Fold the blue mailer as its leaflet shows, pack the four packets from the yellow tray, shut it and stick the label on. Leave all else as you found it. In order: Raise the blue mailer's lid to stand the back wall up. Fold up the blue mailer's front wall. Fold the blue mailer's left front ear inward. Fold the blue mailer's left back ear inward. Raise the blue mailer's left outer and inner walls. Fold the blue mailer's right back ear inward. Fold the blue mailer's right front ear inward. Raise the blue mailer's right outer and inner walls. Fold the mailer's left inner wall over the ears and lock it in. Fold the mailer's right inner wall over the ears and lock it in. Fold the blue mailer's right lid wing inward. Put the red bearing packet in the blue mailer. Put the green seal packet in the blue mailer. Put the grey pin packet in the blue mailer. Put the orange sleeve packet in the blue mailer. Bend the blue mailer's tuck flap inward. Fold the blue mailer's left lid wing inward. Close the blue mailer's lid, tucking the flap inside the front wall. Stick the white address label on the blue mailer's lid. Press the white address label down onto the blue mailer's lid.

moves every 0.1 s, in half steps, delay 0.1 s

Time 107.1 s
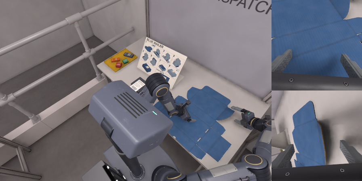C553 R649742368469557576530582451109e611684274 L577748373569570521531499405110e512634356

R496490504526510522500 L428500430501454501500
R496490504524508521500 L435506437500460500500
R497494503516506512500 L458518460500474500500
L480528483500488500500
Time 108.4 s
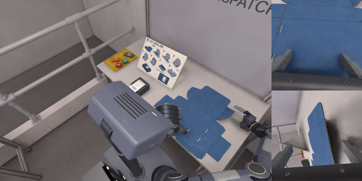C553 R649740368467537587513593465109e613692268 L563754358559568544560500420110e520638317

hold
hold
hold
R497496503
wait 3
R482500516503500503500
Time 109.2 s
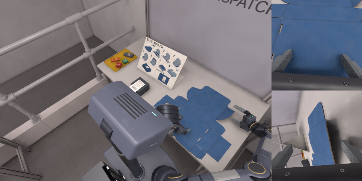C553 R649740369467537587513593465109e613692268 L563754358559568544560500420110e520638317

R464500532506500503500e501508499
R455498540509500503500 L494516500
R461490535509500503500
R469466520510500504500
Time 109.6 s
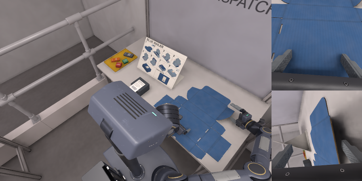C553 R643740374467534588512594468109e613693268 L563754358559568544560500420110e520638317

R473438505513500504500
R470414488514500505500
R464404476516500507500
R457404464516500507500
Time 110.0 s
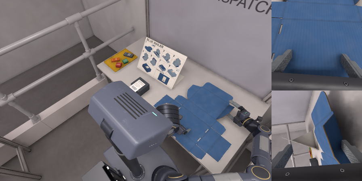C553 R639732376466527590510596475110e613688263 L563754358559568544560500420110e520638317

R451410455516498507500
R443418447516498507500
R438430443516498507500
R431444439511500505500
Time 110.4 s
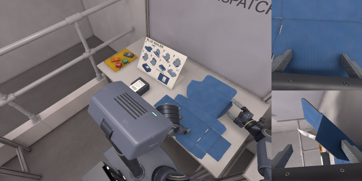C553 R629711366465515593505599486110e611679248 L563754358559568544560500420110e520638318

R426458436507500504500
R420474433
R421492432e465484421
R421508432500498500500
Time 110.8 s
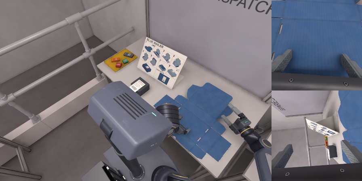C553 R614702353466509593503600492109e605672231 L563754358559568544560500420110e520638318

R421520432
R424530437
R430538443
R444542454
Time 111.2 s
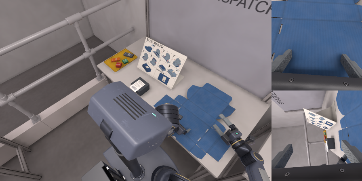C553 R598706339465509593503600492109e597671216 L563754358559568544560500420110e520638318

R457542464
R464542471
R469540475
R477526483
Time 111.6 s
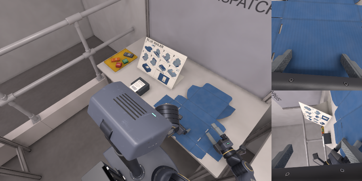C553 R589713331465509593503600492109e594676207 L563754358559568544560500420110e520638318

hold
hold
hold
R499500501
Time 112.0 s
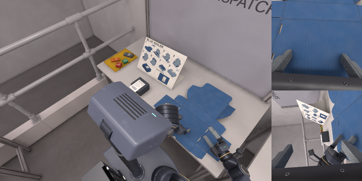C553 R586718328465509593503600492109e593678205 L563754358559568544560500420110e520638318

hold
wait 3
R503494506
R524470524
R550442546
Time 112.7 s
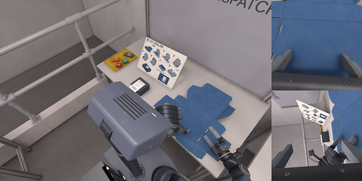C553 R586718329465509593503600492109e593678206 L563754358559568544560500420110e520638318

R566432561
R573442565
R576456568
R579468571
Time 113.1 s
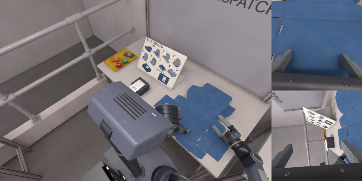C553 R601705341464509593503600491109e598671217 L563754358559568544560500420110e520638318

R583488575
R583510572
R582526562496502499500
R579538551489502495500
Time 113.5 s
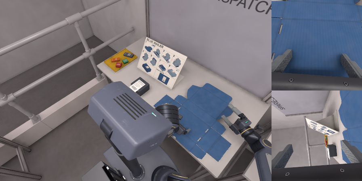C553 R618704356464509593503600492109e606673233 L563754358559568544560500420110e519638318

R576544543484502493500
R568544536484500493500
R543530519490500496500
R516512507
